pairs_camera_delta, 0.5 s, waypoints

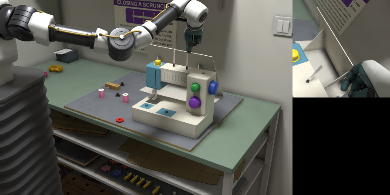R 181 -195 1443, 1 89 46, 6 -46 88, 7, tips 18 31 107, 18 63 108, 6 43 74, -10 40 66, -22 39 60. Base. Camera 1570, -2 -91 -42

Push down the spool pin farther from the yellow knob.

position x=-1 y=-30 z=-14 rotation rx=+0.0 ry=+0.0 rz=+0.1 grip=+1 thumb thumb_x=+0 thumb_y=+0 thumb_z=+0 index index_x=+0 index_y=+0 index_z=+0 middle middle_x=+0 middle_y=+0 middle_z=+0 ring ring_x=+0 ring_y=+0 ring_z=+0 little little_x=+0 little_y=+0 little_z=+0 | base forward=+0 left=+0 turn_left=+0.0
